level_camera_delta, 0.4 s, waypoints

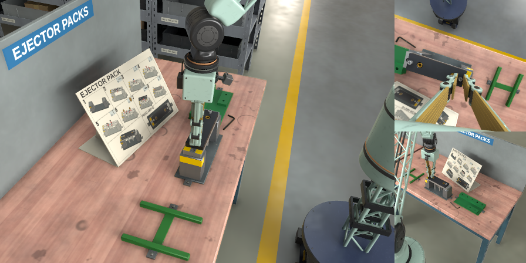R 36 669 810, 0 100 0, -11 0 -99, 19. Camera 821, 4 63 78, 100 -6 0

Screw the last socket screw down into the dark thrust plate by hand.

R500500500500510500481
